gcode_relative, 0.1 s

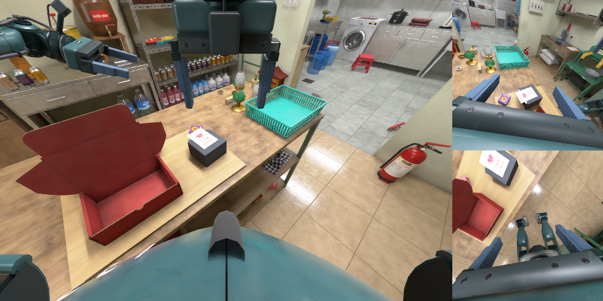R 353 2 387, 0 0 -100, 0 -100 0, 110. L 595 281 365, 20 -92 -34, -98 -20 -2, 110. Base. Head 0 46. Camera 110 0 515, 69 0 -72, 0 -100 0

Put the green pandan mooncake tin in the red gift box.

G4 P0
